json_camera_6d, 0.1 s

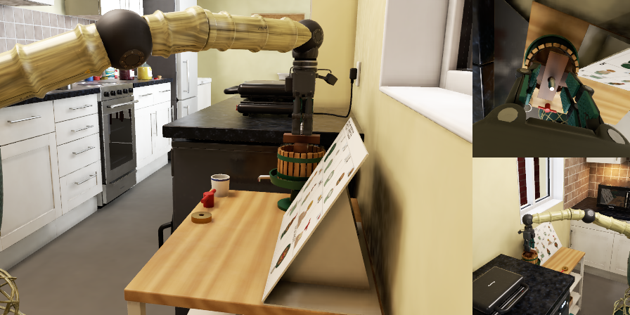R 177 -82 1166, -1 98 22, -19 21 -96, 50. Camera 400, 1 -98 -22
{"arm": {"position": [0.177, -0.082, 1.166], "rotation": [0.982, 0.050, -0.184, -0.191, 0.214, -0.958], "gripper": 0.050}}

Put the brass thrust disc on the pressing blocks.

{"arm": {"position": [0.165, -0.118, 1.153], "rotation": [0.989, 0.041, -0.145, -0.151, 0.217, -0.965], "gripper": 0.050}}
